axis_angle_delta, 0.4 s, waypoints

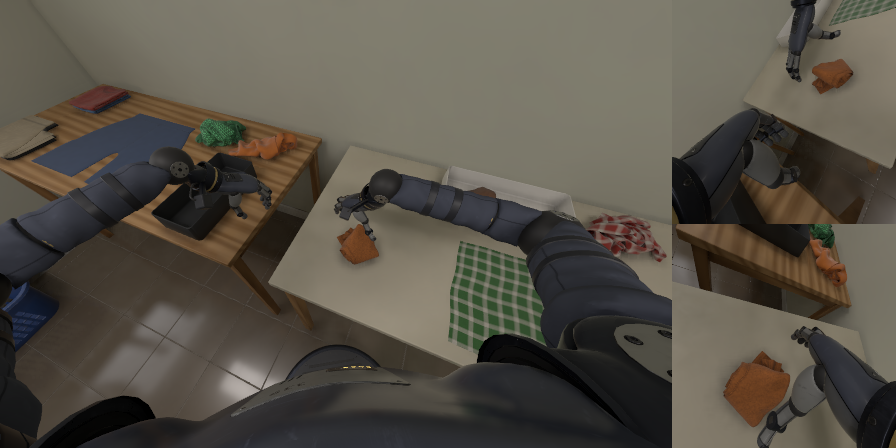R 497 -120 905, -17 -10 -98, 85 49 -20, 96, tips 15 -32 109, 21 126 110, 4 128 110, -12 128 107, -30 122 87. L 543 160 976, 0 0 -100, -45 89 0, 50, tips 15 -14 125, 21 -79 125, 4 -79 125, -13 -80 122, -27 -82 109. Base. Head -8 55. Camera 122 -10 1467, 57 -8 -82, -14 -99 0

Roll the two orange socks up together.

right position: -1.2 -0.5 -3.4; rotation: 0.53 -0.84 -0.14 9.7; thumb: 0.0 0.5 0.4; index: 0.0 -0.3 0.2; middle: 0.0 -0.3 0.3; ring: 0.0 -0.2 0.3; little: 0.1 -0.1 0.1
left position: 0.0 0.0 0.0; thumb: 0.0 0.0 0.0; index: 0.0 0.0 0.0; middle: 0.0 0.0 0.0; ring: 0.0 0.0 0.0; little: 0.0 0.0 0.0
base: 0.0 0.0 0.0
